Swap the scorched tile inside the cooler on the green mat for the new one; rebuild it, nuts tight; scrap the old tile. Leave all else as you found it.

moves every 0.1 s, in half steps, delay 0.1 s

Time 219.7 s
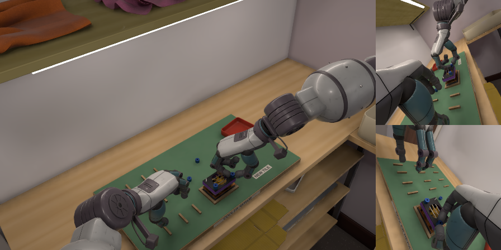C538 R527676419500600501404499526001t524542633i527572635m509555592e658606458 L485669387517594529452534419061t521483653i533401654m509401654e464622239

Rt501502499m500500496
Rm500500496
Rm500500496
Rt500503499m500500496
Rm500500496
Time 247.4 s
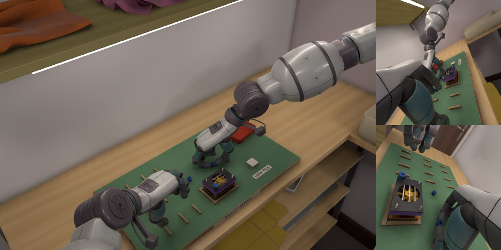C538 R514688441500600501402500483003t524541633i527573636m509556579e642588463 L485669387517594529452534419061t521483653i533401654m509401654e464622239

Rt501493500i499509499m500499506
Rt501495500m500500507
Rt500499500i499503500m500500507
Rm499500507
Rm499499506
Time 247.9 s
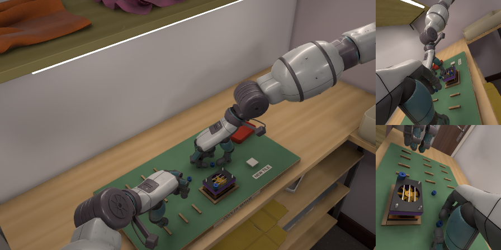C538 R514688441500600501402500483012t524536633i526581635m509555586e642588463 L485669387517594529452534419061t521483653i533401654m509401654e464622239

Ri500499500m500499505
Rm500500503
hold
R500494500
R500470500
R498442500
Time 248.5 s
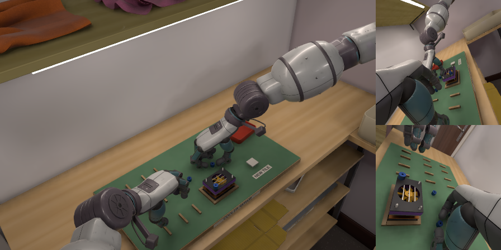C538 R514688441500600501402500483011t524536633i526580635m508554593e642588463 L485669387517594529452534419061t521483653i533401654m509401654e464622239

R498426500e513462504
R502432498e511462504
R501446494500504500500e509470502
R501466484500506500500e507482503
R500480469500512500500
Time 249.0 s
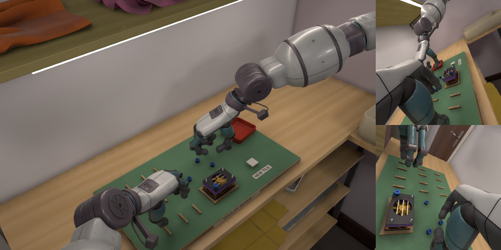C538 R514673440499600501401500483011t524536633i526580635m508554593e645581464 L486669387517594529452534419061t521483653i533401654m509401654e464622239

R501490451500518500500
R503498430500528498500
R504498414500534500500
R504502407500536500500
R503500410500534500500
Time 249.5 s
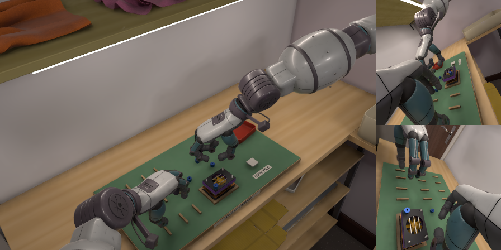C538 R514670427500600501400500502011t524536633i526580635m508554593e645584463 L485669387517594529452534419061t521483653i533401654m509401654e464622239

R502500426500530500500
R501502443500524502500e472530493
R501508463500516500500
R502514477
R500512492
